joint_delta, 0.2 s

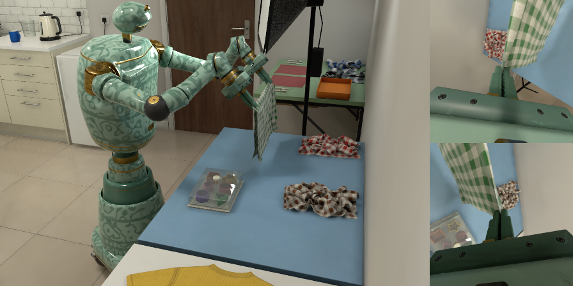R joints 86 23 -59 90 78 -111 -1, 659 -126 1092, 67 0 -74, 74 0 67, 2. L joints 73 25 -39 95 74 -120 -12, 656 191 1091, 67 0 -74, -74 0 -67, 3. Torso joints 302. Base. Camera 989 -1577 1638, -29 86 -43, 95 31 -2

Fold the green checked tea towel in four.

R491494498480484522481499 L495495496480482524480499 B500500500
